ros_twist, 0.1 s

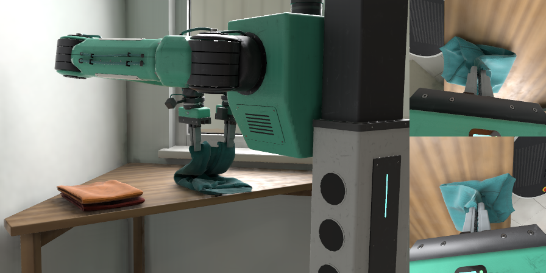R 473 -92 136, 0 7 -100, -100 1 0, 4. L 472 34 134, 0 -7 -100, 100 0 0, 4. Base. Camera -809 863 347, 82 -55 -12, -56 -83 1

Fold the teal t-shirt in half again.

right_twist: {linear: {x: -0.083, y: -0.002, z: -0.092}, angular: {x: 0.00, y: 0.00, z: 0.00}}
right_gripper: {position: 0.000}
left_twist: {linear: {x: -0.086, y: -0.002, z: -0.082}, angular: {x: 0.00, y: 0.00, z: 0.00}}
left_gripper: {position: 0.002}
cmd_vel: {linear: {x: 0.000, y: 0.000}, angular: {z: 0.00}}
